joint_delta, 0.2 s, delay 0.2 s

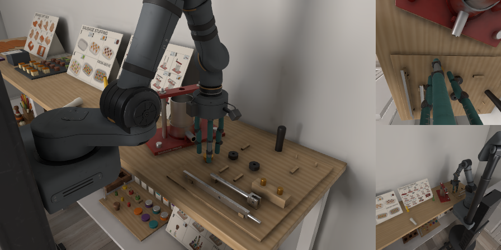R joints 45 -44 21 136 -8 28 -142, 430 -119 44, 0 -1 -100, 72 69 -1, 50. Torso joints 765. Base. Camera -152 -612 546, 62 62 -47, 71 -71 0

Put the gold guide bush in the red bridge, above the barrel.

R504498514505511477498454 B500500500
